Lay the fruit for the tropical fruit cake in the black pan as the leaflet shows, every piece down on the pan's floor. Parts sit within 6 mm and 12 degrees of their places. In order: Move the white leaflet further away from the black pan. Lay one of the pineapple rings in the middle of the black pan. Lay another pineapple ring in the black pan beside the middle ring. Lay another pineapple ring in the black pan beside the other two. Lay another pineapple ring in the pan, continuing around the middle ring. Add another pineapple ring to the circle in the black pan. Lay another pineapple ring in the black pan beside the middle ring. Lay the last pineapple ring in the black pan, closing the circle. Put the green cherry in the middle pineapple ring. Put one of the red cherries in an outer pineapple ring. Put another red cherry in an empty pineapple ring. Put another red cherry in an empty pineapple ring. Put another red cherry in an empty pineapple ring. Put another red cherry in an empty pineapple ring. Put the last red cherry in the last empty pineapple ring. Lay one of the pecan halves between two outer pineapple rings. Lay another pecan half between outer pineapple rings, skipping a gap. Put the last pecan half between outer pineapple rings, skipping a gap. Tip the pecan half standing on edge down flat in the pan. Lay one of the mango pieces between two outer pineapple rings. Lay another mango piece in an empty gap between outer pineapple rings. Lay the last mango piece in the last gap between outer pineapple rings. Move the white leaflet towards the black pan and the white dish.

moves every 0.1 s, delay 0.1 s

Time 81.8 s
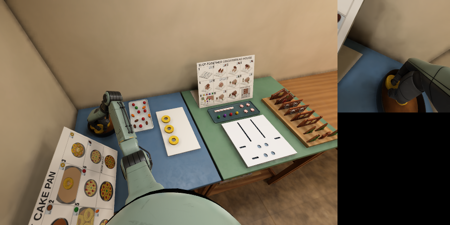C548 R404681381500600500400500510001t520543648i521572650m508554576r486551567e471639306

R498509501
R497507501
hold
hold
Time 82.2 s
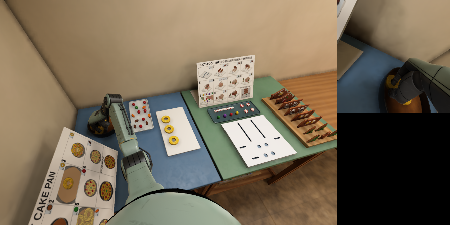C548 R403685381500600500400500510001t520543648i521572650m508554576r486551567e470639306

hold
Rt501506498i501494498
Rt500499500i500499500
R500500500i500501500
hold
Rt500500499i500501500
Rt500499500i500501500
